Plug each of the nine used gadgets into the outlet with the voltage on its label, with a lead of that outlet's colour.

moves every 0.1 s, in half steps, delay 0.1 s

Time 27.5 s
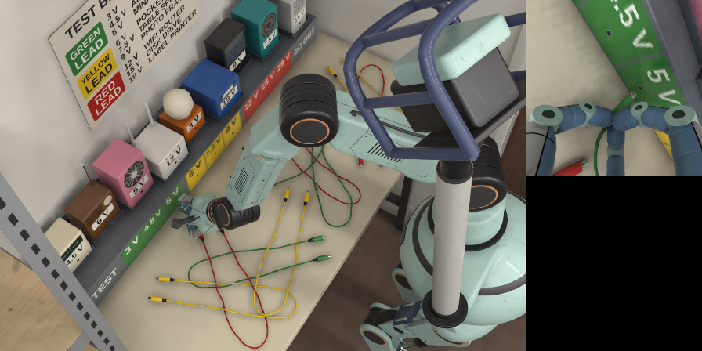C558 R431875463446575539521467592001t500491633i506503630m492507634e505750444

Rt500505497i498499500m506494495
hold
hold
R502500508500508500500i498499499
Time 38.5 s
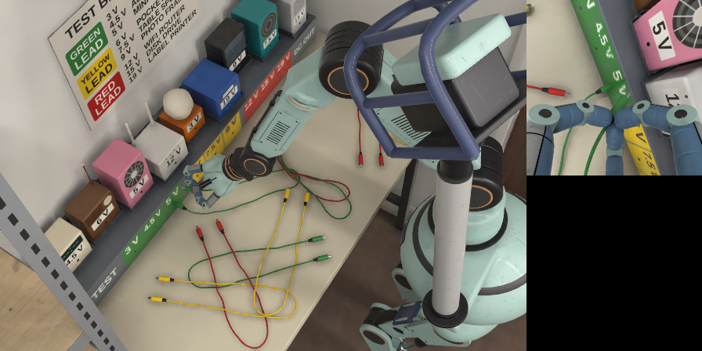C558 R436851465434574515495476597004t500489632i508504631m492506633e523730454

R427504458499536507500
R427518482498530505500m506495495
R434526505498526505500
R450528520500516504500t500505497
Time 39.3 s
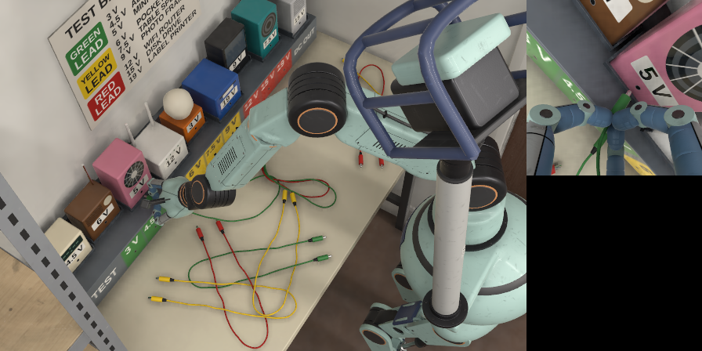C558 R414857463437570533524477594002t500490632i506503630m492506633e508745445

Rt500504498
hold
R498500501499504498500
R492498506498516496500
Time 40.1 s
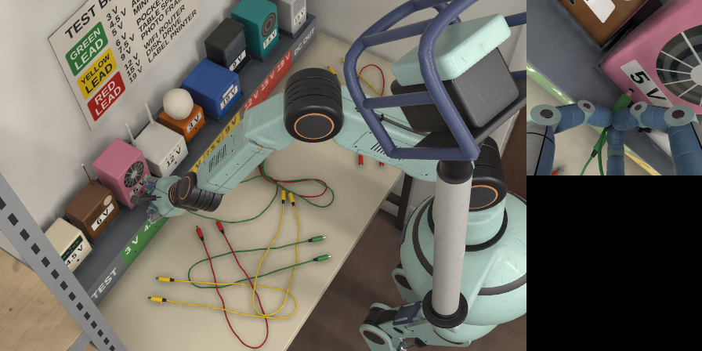C558 R412857465444573539535479591002t500490633i506503630m492506633e506748444

R492498506
R490498507
R488500508
R485500511t500505497i497499499m507494495
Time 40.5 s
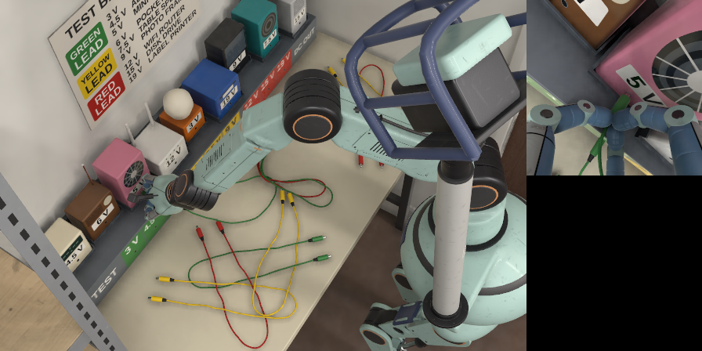C558 R410857466444573539535479591002t500490632i506503630m492506633e506749445

R485500511t500506497i497498498m508494494
R487500511i497498498
R494502505
R501500502
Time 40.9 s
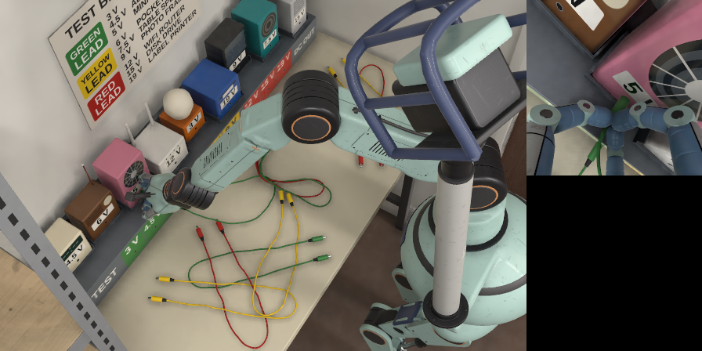C558 R409857466444573538535479591002t500490632i505503629m491506633e505749445

R505500497
R505500497
R504500498t500505497i497499499
Ri498499499m506494495
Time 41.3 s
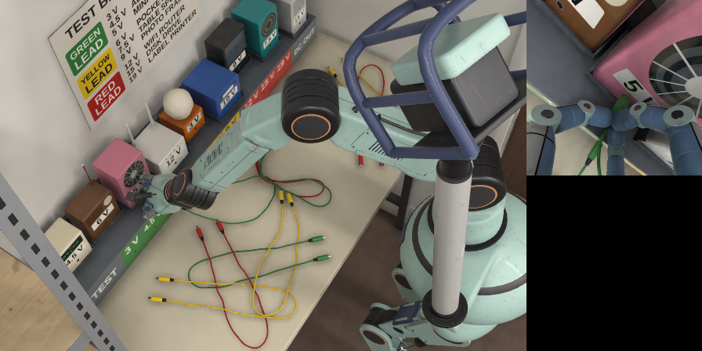C558 R410857466444573539535479591002t500490633i505503630m492507634e505749445

Rm507494495
R502500499
Rt500501498i501501500m502496496
Rt500495500i507504502m495500498
Rt500491500i510506502m491502498
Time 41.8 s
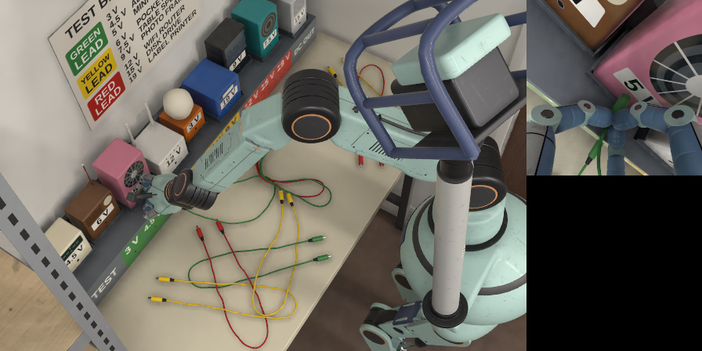C558 R410857466444573539535478591002t500490633i506503630m493507633e506749445

Rt500491501i509506502m491503500
Rt500495500
hold
hold
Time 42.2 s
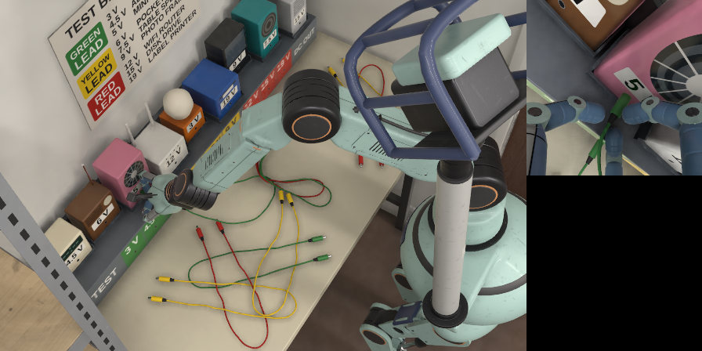C558 R410857466444573539535479591022t500481633i516509632m484509633e506749445

R502500499
R504500498
R505498497
R506492495
R512482492
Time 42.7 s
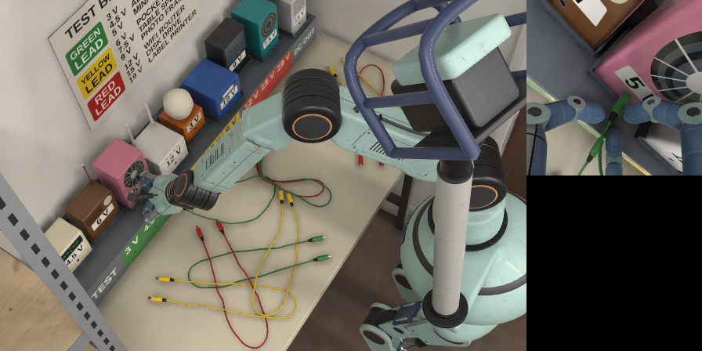C558 R411856466444573539535478591022t500481633i516510632m483509633e506748445

R519470489
R526464485
R544472486499506498500
R563482488498512496500
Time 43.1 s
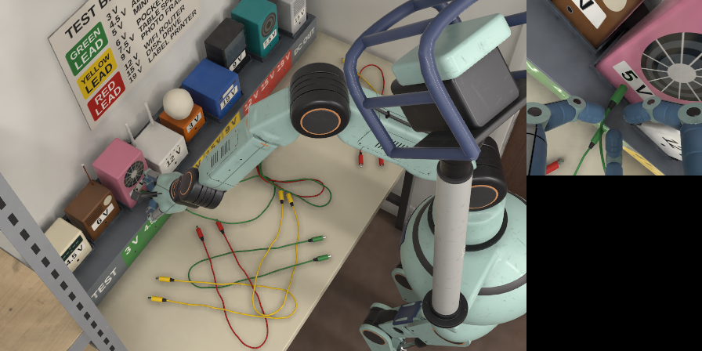C558 R415851463444573539535479591022t500481633i516510632m483509633e510742444

R577484490497522495500
R585486493497532493500
R586490503497536493500
R582494518497538493500
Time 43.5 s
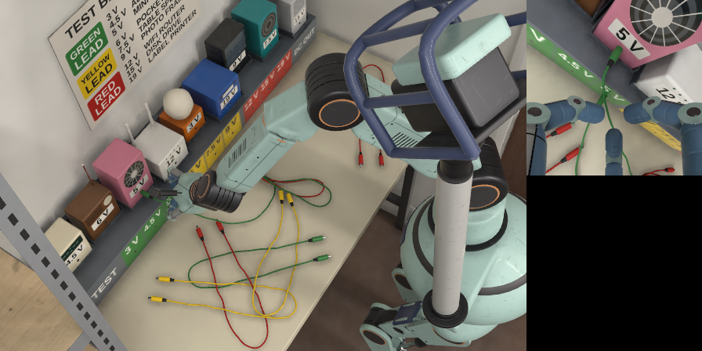C558 R431847461452576545548479585022t500481633i516510632m483509633e517734441

R572498534496538491500
R561504549496536491500
R552508557494536492500
R545508563495538494500
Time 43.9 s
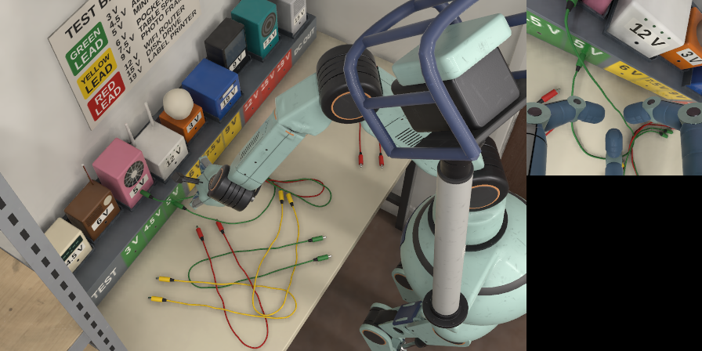C558 R449847470472580554570479568022t500481633i516510632m483509633e522730444

R542508564495538494500
R539510563495536494500
R539510563493536495500
R542510564494536496500
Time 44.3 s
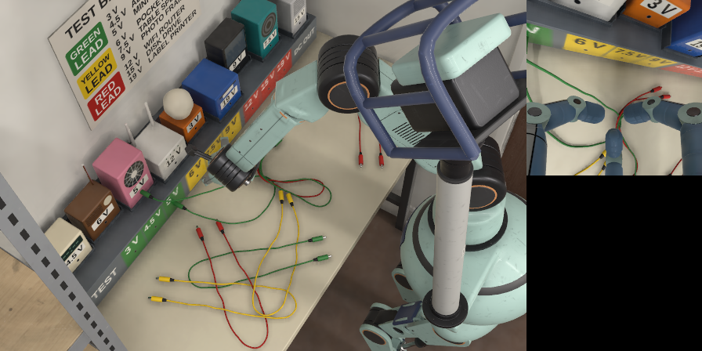C558 R458849483490583555585478548022t500481633i516510632m483509633e521731450

R542510564494536496500
R543510566494536496500
R541510567492536497500
R543516566493536499500
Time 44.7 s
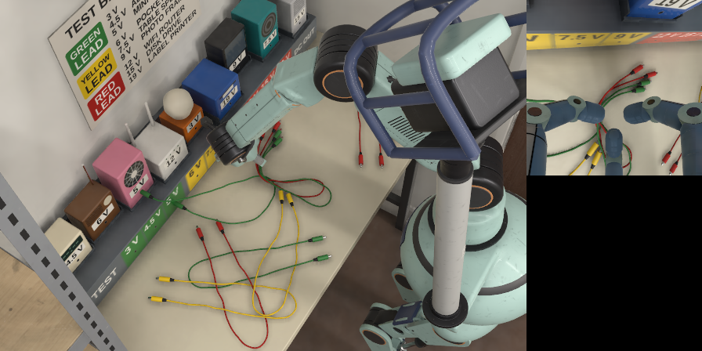C558 R468851498507586551595478524022t500481633i516510632m483509633e521733458

R542532564493534499500
R537546558493534499500
R527562543493534499500
R515572526494530501500
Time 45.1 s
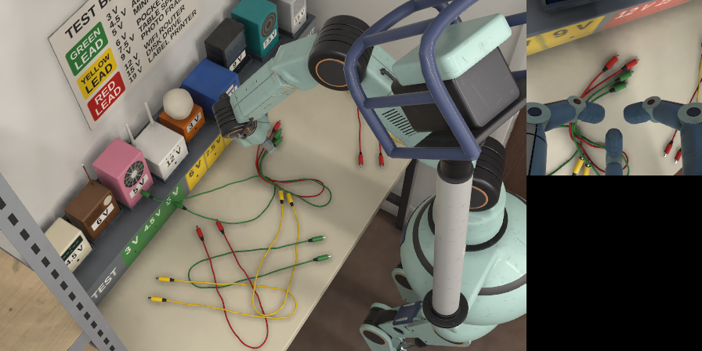C558 R476857509519588543598478503022t500481633i516510632m483509633e519737465

R507568514496520500500
R503552505498512501500
R502528499
hold
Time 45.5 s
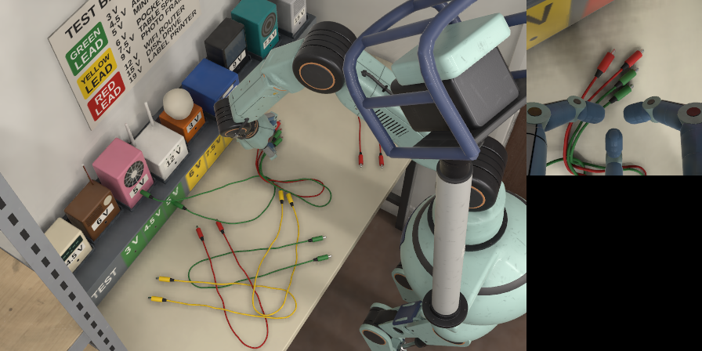C558 R479872513526590536597478486022t500481633i516510632m483509633e513748471

R500500500
hold
R503502501
R512506507500498500500
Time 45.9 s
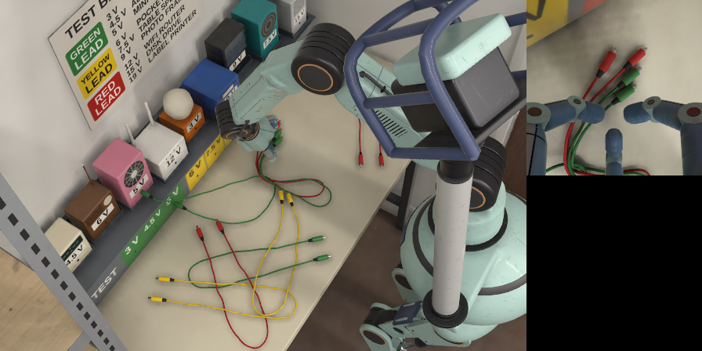C558 R479873513525590536597478486022t500481633i516510632m483509633e513748471

R522510514500494500500
R527512516500492500500
R524514513500494500500
R515520508
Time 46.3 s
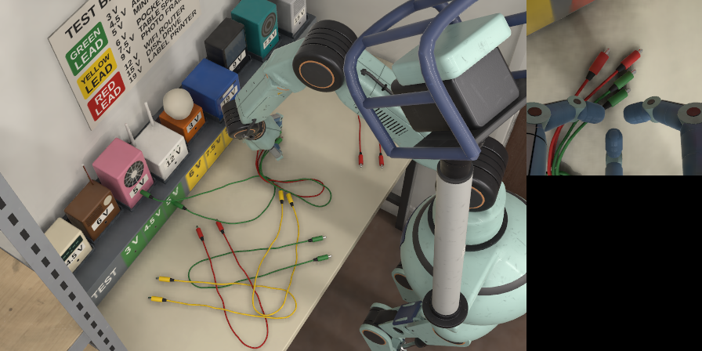C558 R483875515524590537597478490022t500481633i516510633m483509633e514747473

R504526503
R498526501
R496522502
R497516504
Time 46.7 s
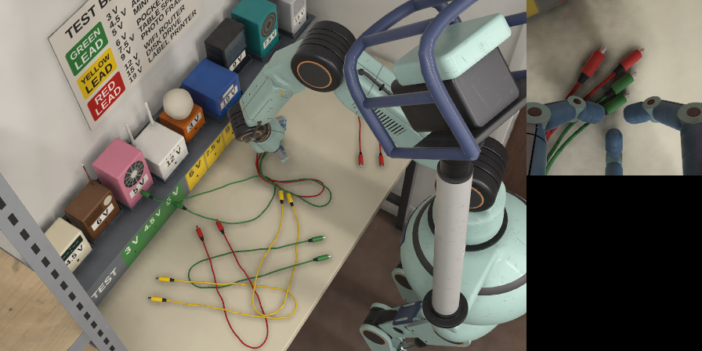C558 R484880516524590537597478491022t500481633i516510632m483509633e512751475

R499514503
hold
R502504499
hold
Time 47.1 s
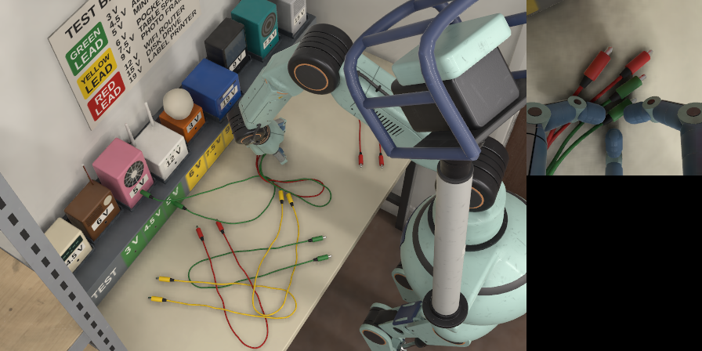C558 R484882517523590537597479491022t500481632i516510632m483509633e511752475

hold
Rt500499501
hold
Rt500499502
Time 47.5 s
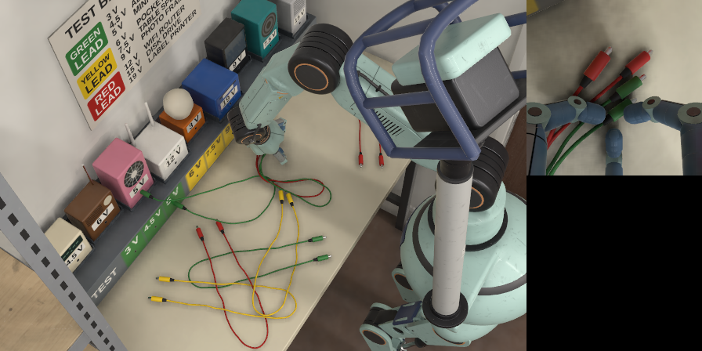C558 R484882517523590537597479491022t500481632i516510632m483509633e511752475

hold
hold
R502508499
R502512499
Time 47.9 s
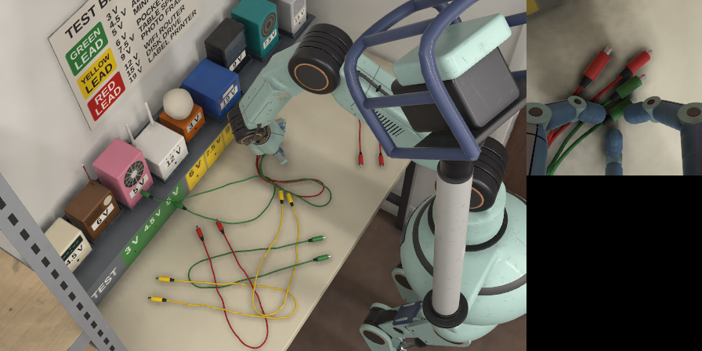C558 R484882517523590537597479491022t500481632i516510632m483509633e511752475

Rt500498502
R504510498t500503502i496497500m504498500
Rt500503501
Rt500501501
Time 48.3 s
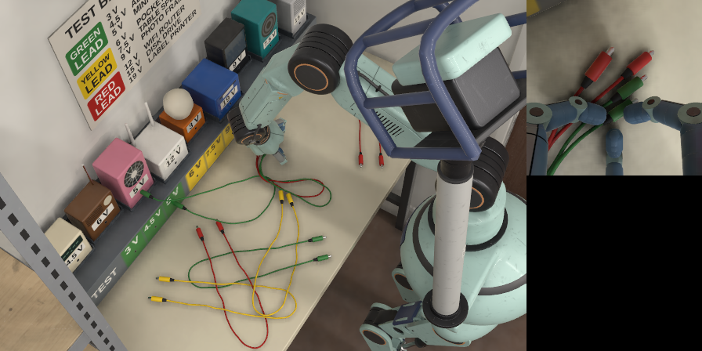C558 R483882517522590537597479491020t500483632i516509632m484509632e511752475

R506512499t500497501i496497500m504497500
Ri496498500m504497500
Rt500498501m504497500
Ri496498501m505498500
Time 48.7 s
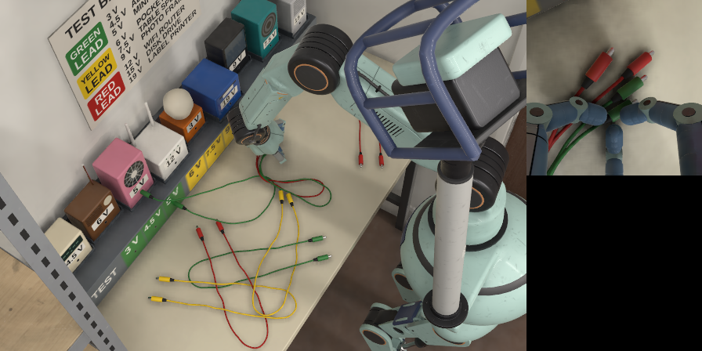C558 R484882517523590537597479491014t500482631i513507632m489506633e511752475

Rm505498500
Rm505498500
Rt500500501i499500500m501499499
Rt500503500i495499498m504497496
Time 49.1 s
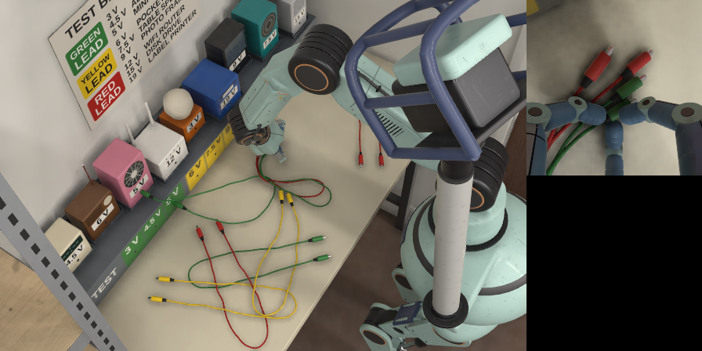C558 R484882517523590537597479491012t500482631i513506632m493504634e511752475

Rt500505498i493497496m507496493
Rt500505498i491496496m508495493
Ri493497497
R504508498m507495494
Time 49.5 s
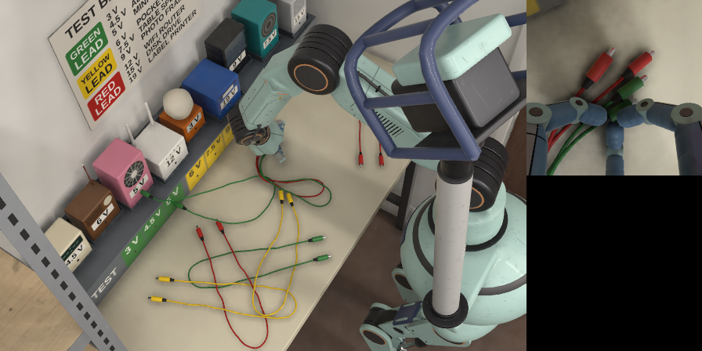C558 R483883517523590537597479491008t500483631i510505629m493505633e511753475

R504498498
R505488497t500504499
R504478498t500504499m507495495
R500472500t500502500i498501501m504496497
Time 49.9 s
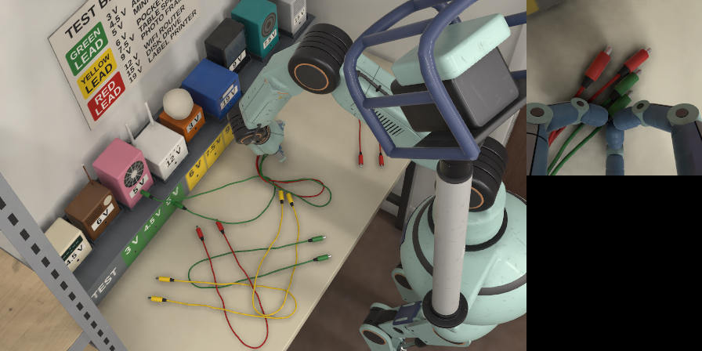C558 R484882517523590537597479491005t500484631i508503629m495504632e512752475

R498466501i499501501m503497498
R500464500t500501500i500501501
R500476500t500502500i499501501
R500494500499500498500t500502499i498500500m504497497
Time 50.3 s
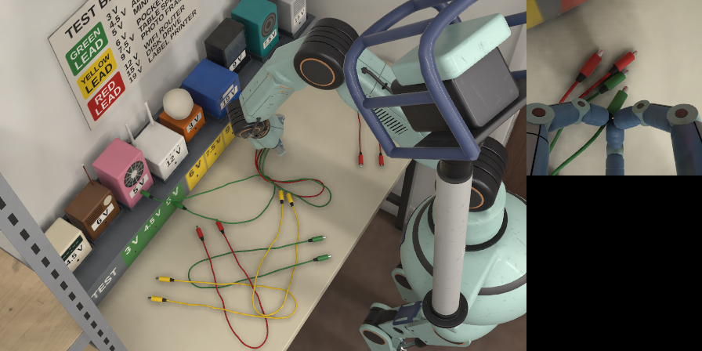C558 R484874517523590537597479491005t500485632i508504630m495504632e515747474

R500500500t500503498m505496496
Ri497499499
R499496498500498500500t500504498m506496496
R490482494504486500500
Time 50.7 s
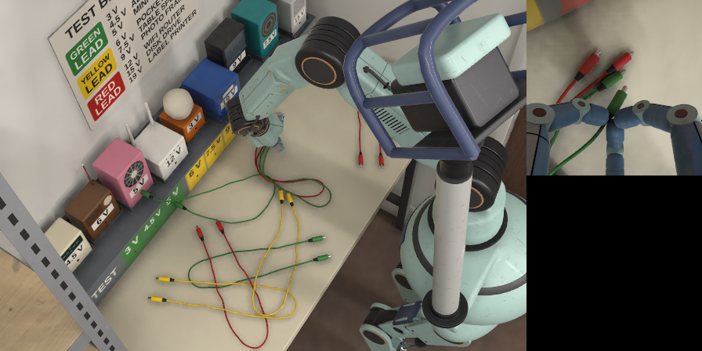C558 R484873517524590537597478491004t500485632i508504631m495504633e515746473

R483466488507472501500
R479460484507466501500
R479464484509466500500
R476468483509466500500
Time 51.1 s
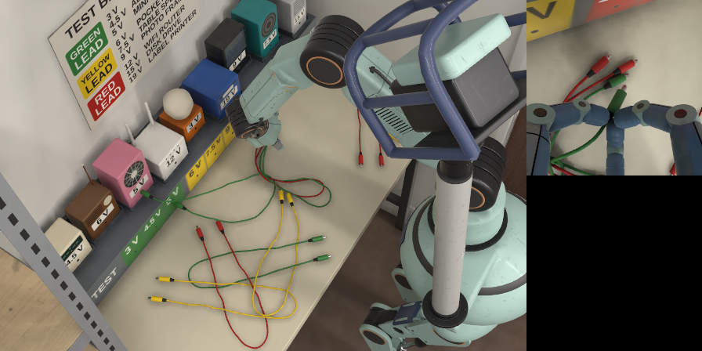C558 R481867515516588544597478507004t500486632i508504631m495504633e517741469

R476472483507466501500
R473474482508466503500
R476476483508466503500
R476478483506466504500
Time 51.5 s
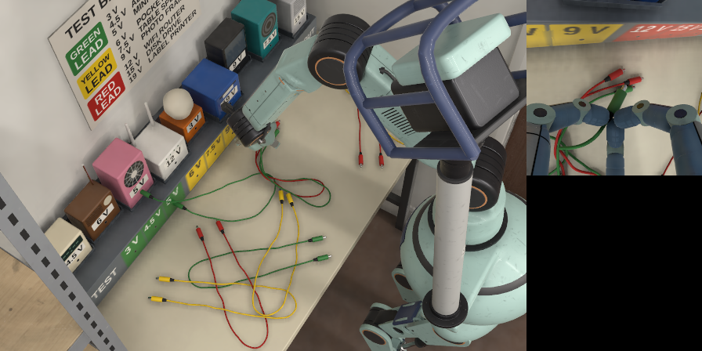C558 R475861511503585552593478531004t500486632i508504631m495504633e520736464

R476480483506466504500
R474480483507466505500
R472480482507466505500
R472482482507466505500i496499498m506495495
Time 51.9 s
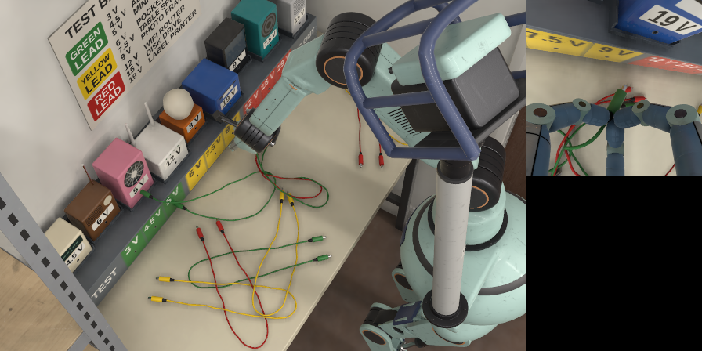C558 R469856508486582555582478553004t500486632i508504631m495504633e524732461

R471486485505466506500
R466488490505466506500
R463490493505466506500
R462498498505466506500
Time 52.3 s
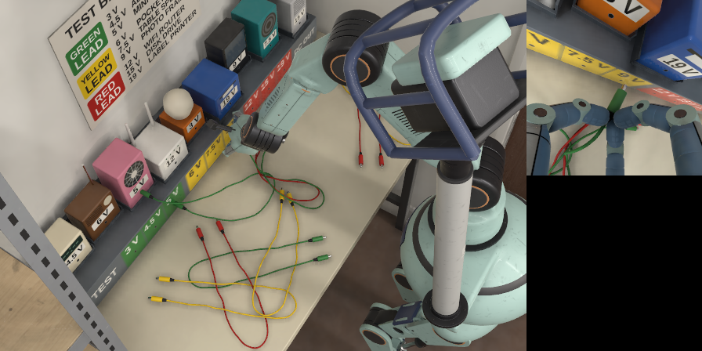C558 R462852504469579553567479571004t500486632i508504631m495504633e526729460

R458504505503466507500m507495494
R458512514503466507500t500504498i496498497
R460518519503468507500t500505498i495498497m508494493
R466522521501480506500
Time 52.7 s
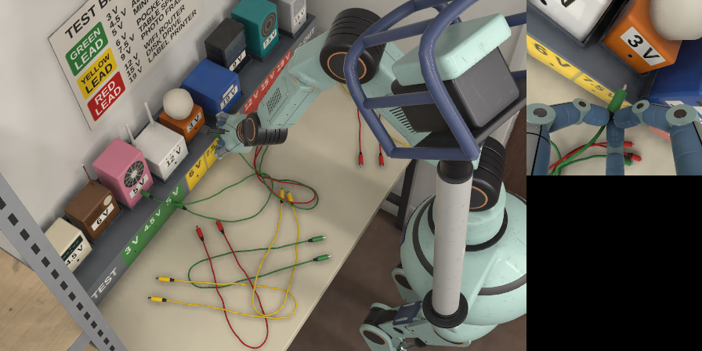C558 R452853505452575546548478585004t500486632i508504631m495504633e525731463

R469522519499492503500m509494493
R481514511t500504498m508494494
R494504505t500503499i496499498m507495495
Rt500503498m507495494
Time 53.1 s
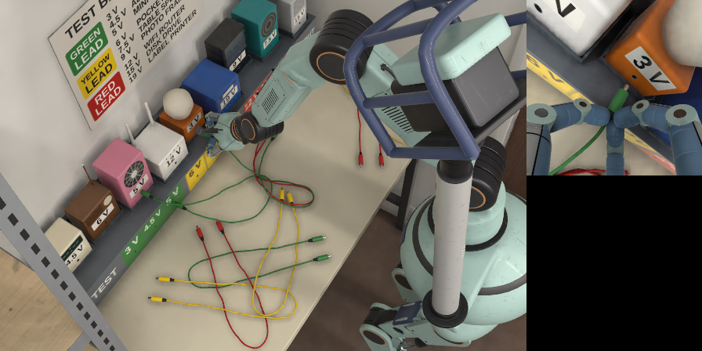C558 R446857509447574541540479589003t500486632i508504631m495504633e521736468

hold
R498498501
R493496503
R488496508500502500500
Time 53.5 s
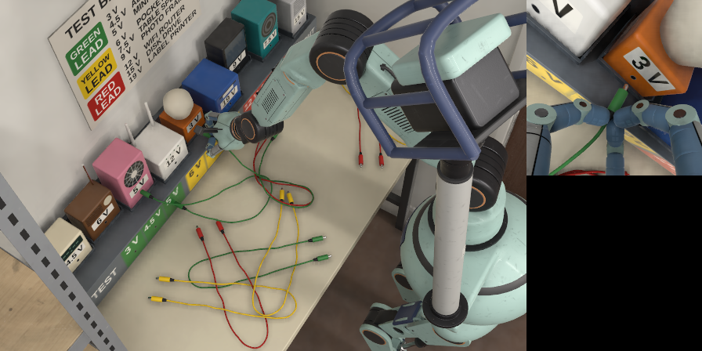C558 R446857509447574542541479589003t500486632i508504632m495504634e521736468

R489500510
R489504510
R488502508
R491498504
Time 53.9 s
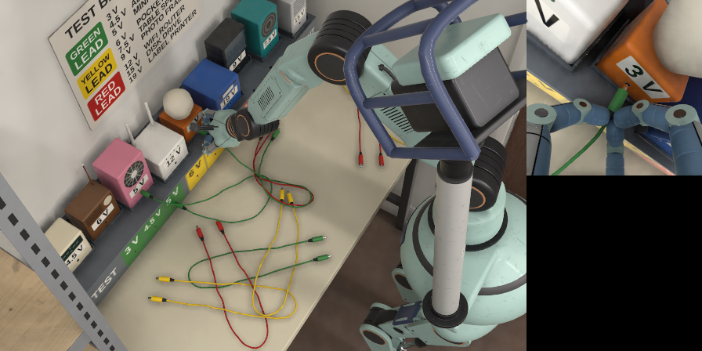C558 R443857511447574542541479589003t500486632i508504632m495504634e520738468

R489496505
R486498507i496498497m508495493
R485500510t500505498i495498497m508494494
R484500512t500506497i494498496m509494493
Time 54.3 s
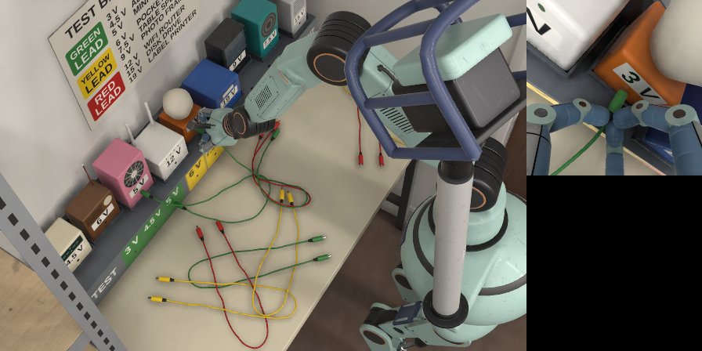C558 R441857512447574542541479589003t500486632i507503631m495503633e520738468

hold
R492500506i495498497
R498500501503502501500
R505500497
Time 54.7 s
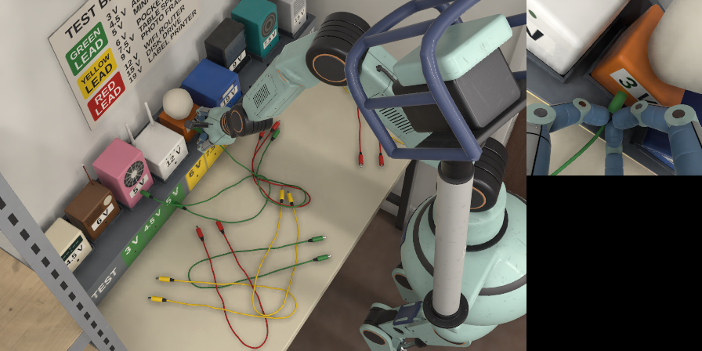C558 R440857512447574542541479589003t500486632i507503631m494503633e519739469

R505500497500500500500
Rt500505497m509495494
Rt500504498i496499498m508495495
R501500497
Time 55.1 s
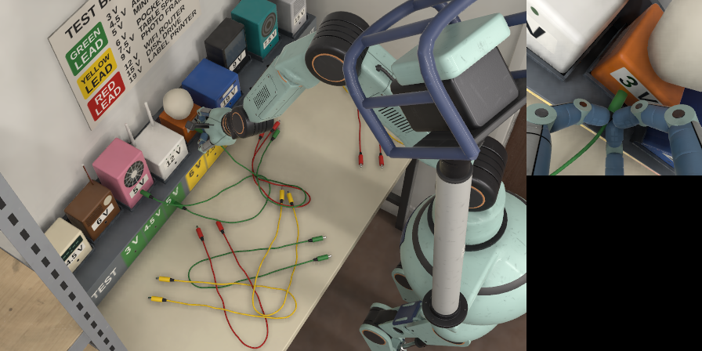C558 R441857512447573543542479588003t500486632i507503631m495503634e519738468

hold
Rt500505497
R502500499
hold
R502500499
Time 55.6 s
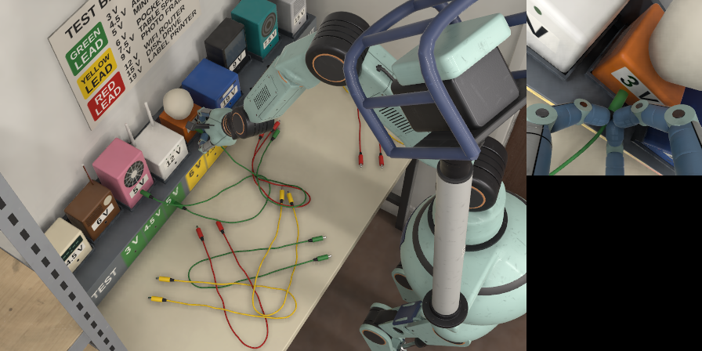C558 R441857512447573543542479588003t500487633i508503632m495504634e519738468

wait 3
Rt500502498i498500498m503497495
R501500497t500498499i504504499m495502497
Rt500495500i508506500m489505498
Rt500494500i508506501m489506499
Rt500496501
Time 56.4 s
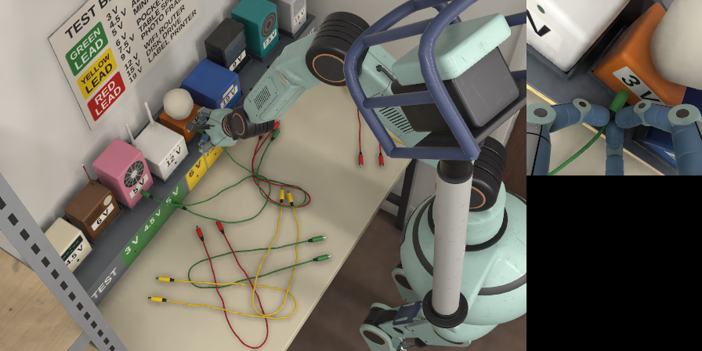C558 R441857512447574542542479588009t500485632i511506631m491505632e519738468

Rm496502501
hold
hold
R502500499
R505498497
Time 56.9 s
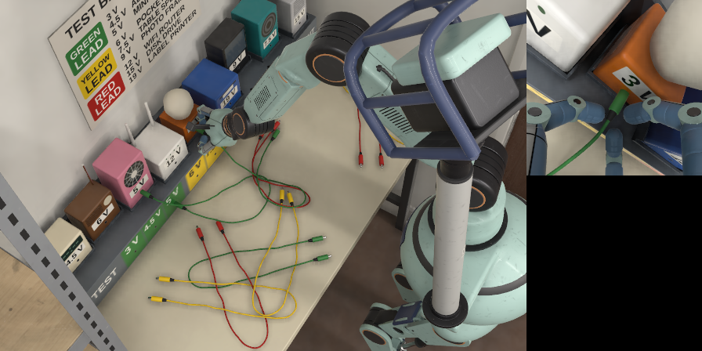C558 R441857511447574542542479588022t500481633i516510632m483509633e519738468

R509492496
R512484492
R516472488
R524462484
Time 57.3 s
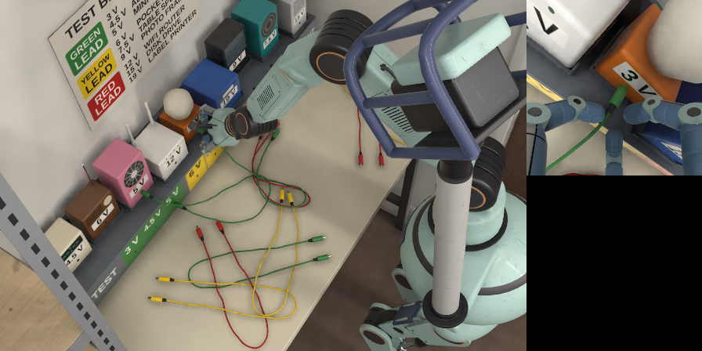C558 R444854510447573542542479588022t500481633i516510632m483509633e521736467

R541468478499506498500
R556480473498514496500
R564486472497524493500
R568488474496532491500
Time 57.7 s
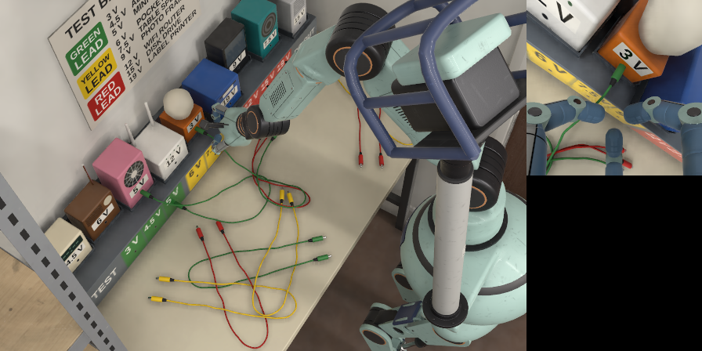C558 R454848505451575545548479585022t500481633i516510632m483509633e528729463

R568494485495536489500
R565500498495536489500
R558508514493536490500
R550516530493536490500
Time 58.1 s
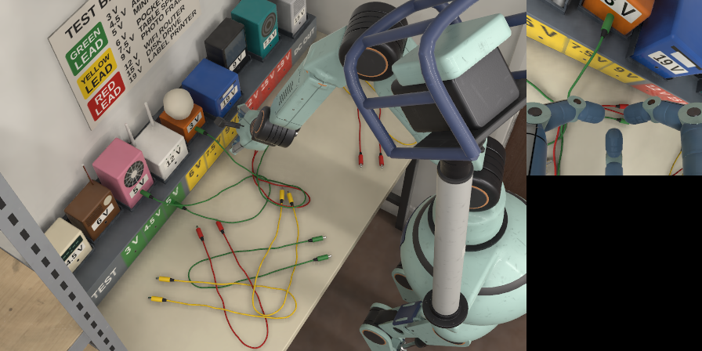C558 R468847503469579553566478572022t500481633i516510632m483509633e533724459

R542526542493538490500
R532534544491538491500
R526544541491536491500
R521552534490536494500
